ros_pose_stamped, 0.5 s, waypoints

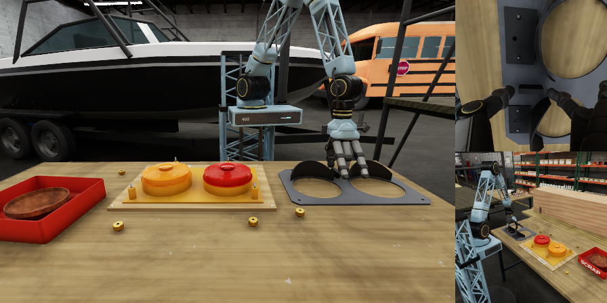R 537 215 26, 5 0 -100, 99 -12 5, 63, tips 0 -45 176, 30 125 157, 0 41 178, -30 122 159. Base. Camera 1264 -262 341, -95 10 -31, 11 99 -1
pose: {position: {x: 0.5372, y: 0.2154, z: 0.0263}, orientation: {x: 0.747, y: 0.664, z: 0.019, w: 0.018}}
gripper: {position: 0.0628}
thumb: {thumb_x: 0.0000, thumb_y: -0.0446, thumb_z: 0.1758}
index: {index_x: 0.0303, index_y: 0.1249, index_z: 0.1566}
middle: {middle_x: 0.0000, middle_y: 0.0415, middle_z: 0.1780}
ring: {ring_x: -0.0303, ring_y: 0.1225, ring_z: 0.1590}
base: {forward: 0.0000, left: 0.0000, turn_left: 0.000}

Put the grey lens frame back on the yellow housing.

pose: {position: {x: 0.5368, y: 0.2155, z: 0.0142}, orientation: {x: 0.747, y: 0.664, z: 0.021, w: 0.018}}
gripper: {position: 0.0582}
thumb: {thumb_x: 0.0000, thumb_y: -0.0409, thumb_z: 0.1757}
index: {index_x: 0.0303, index_y: 0.1250, index_z: 0.1565}
middle: {middle_x: 0.0000, middle_y: 0.0380, middle_z: 0.1779}
ring: {ring_x: -0.0303, ring_y: 0.1244, ring_z: 0.1571}
base: {forward: -0.0001, left: 0.0000, turn_left: -0.001}
